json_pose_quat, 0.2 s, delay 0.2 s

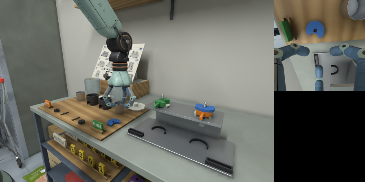R 427 -76 97, -1 -1 -100, 81 -58 0, 47, tips 0 -31 132, 28 16 132, -27 16 132. Base. Camera 15 -434 311, 80 54 -26, 56 -83 0
{"arm": {"position": [0.427, -0.076, 0.097], "rotation": [0.001, 0.890, 0.457, -0.005], "gripper": 0.047, "thumb": [0.000, -0.031, 0.132], "index": [0.028, 0.016, 0.132], "middle": [-0.027, 0.016, 0.132]}, "base": [0.000, 0.000, 0.000]}

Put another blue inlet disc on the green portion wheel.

{"arm": {"position": [0.419, -0.030, 0.042], "rotation": [-0.001, 0.941, 0.338, -0.004], "index": [0.027, 0.016, 0.132], "middle": [-0.028, 0.016, 0.132]}}
